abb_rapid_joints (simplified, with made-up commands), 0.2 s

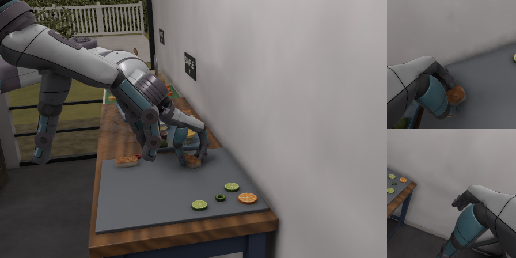R joints 116 73 -46 128 82 -98 50, 582 -329 312, 1 0 -100, 100 0 1, 119, tips 21 -14 152, 30 130 154, 6 130 155. L joints 130 54 -104 115 54 -83 95, 752 252 35, 0 1 -100, -87 -48 0, 37, tips 21 -29 153, 33 -86 155, 9 -86 154. Torso joints 366. Camera 679 -805 496, 7 94 -33, 100 -9 -3
T_ROB_R: MoveAbsJ [116.2,72.7,-46.4,127.6,81.6,-98.2,49.5], v10, fine, tool0;
T_ROB_R: g_MoveTo 119.0;
T_ROB_R: Set_thumb [21.3,-13.6,151.9];
T_ROB_R: Set_index [29.9,129.6,153.6];
T_ROB_R: Set_middle [5.8,130.3,154.5];
T_ROB_L: MoveAbsJ [130.2,53.6,-104.1,115.0,53.7,-83.1,95.0], v10, fine, tool0;
T_ROB_L: g_MoveTo 36.6;
T_ROB_L: Set_thumb [21.3,-28.7,153.2];
T_ROB_L: Set_index [33.5,-85.6,154.6];
T_ROB_L: Set_middle [8.9,-85.9,154.4];
Set_torso [365.7];

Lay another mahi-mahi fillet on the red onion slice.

T_ROB_R: Set_thumb [21.2,-13.5,151.9];
T_ROB_R: Set_index [30.0,129.5,153.6];
T_ROB_L: g_MoveTo 34.5;
T_ROB_L: Set_thumb [21.3,-31.8,153.2];
T_ROB_L: Set_index [33.5,-84.6,154.6];
T_ROB_L: Set_middle [8.9,-85.9,153.4];
